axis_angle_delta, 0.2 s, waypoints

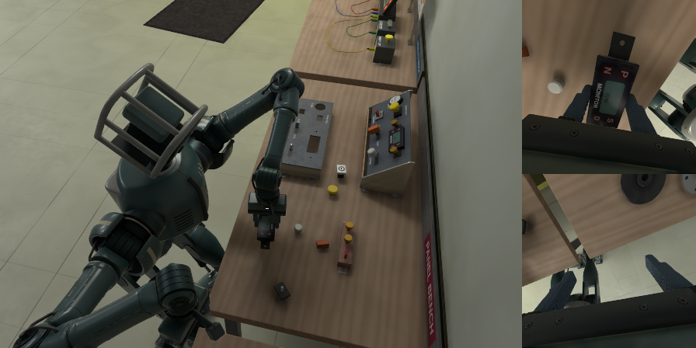R 327 -348 244, 1 0 -100, 0 -100 0, 110. L 319 91 77, 0 0 -100, -94 -33 0, 53. Base. Camera 595 -599 1107, -27 62 -73, 92 40 0

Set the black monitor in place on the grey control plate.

right position: 0.0 0.0 0.0; rotation: 0.30 0.95 -0.03 0.5
left position: 2.5 4.3 1.0; rotation: 0.03 0.00 1.00 18.8; gripper: 4.4
base: 0.0 0.0 0.0
